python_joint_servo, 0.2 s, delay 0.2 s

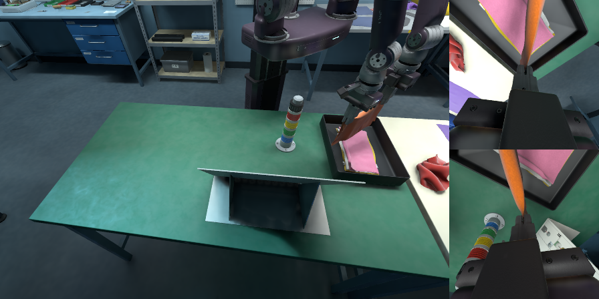R joints -13 32 33 94 0 20 -76, 425 -103 1015, 1 0 -100, 100 -1 1, 2. L joints -14 24 47 85 0 23 -76, 421 103 1014, 1 0 -100, -100 1 -1, 2. Torso joints 886. Base. Camera 686 -736 1503, -58 30 -76, 50 86 -4
right.servo_j([-0.229, 0.551, 0.581, 1.645, -0.003, 0.355, -1.330])
right.gripper.move(0.002)
left.servo_j([-0.244, 0.421, 0.819, 1.491, -0.008, 0.398, -1.329])
left.gripper.move(0.002)
torso.move(0.886)
base.move(0.000, 0.000, 0.000)

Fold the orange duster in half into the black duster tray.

right.servo_j([-0.224, 0.549, 0.583, 1.648, 0.003, 0.352, -1.341])
right.gripper.move(0.001)
left.servo_j([-0.248, 0.421, 0.819, 1.491, -0.014, 0.398, -1.319])
left.gripper.move(0.001)
base.move(0.011, 0.053, 0.060)
